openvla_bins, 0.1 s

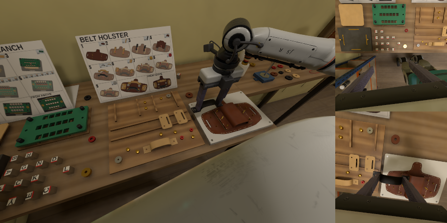R 167 -29 511, -1 61 79, 96 -23 18, 80. L -378 98 125, 0 62 79, 90 -34 26, 128. Base. Head -25 52. Camera 473, 0 -62 -79

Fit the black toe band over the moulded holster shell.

149 134 124 128 128 128 140 128 128 128 128 128 128 255 128 128 128 128 128
